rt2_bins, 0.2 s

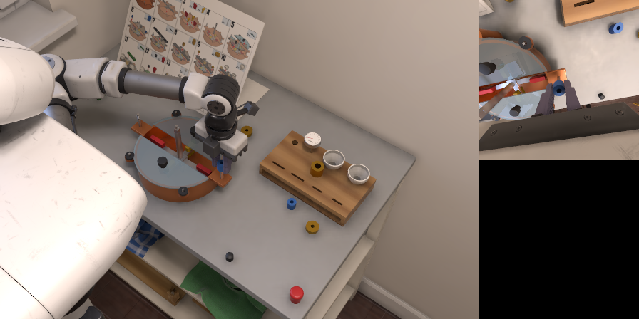R 598 -17 937, -2 0 -100, -1 -100 0, 21. Base. Camera 10 -496 1949, 49 36 -80, 59 -80 1

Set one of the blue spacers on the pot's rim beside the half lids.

0 128 128 123 128 131 128 254 128 128 128
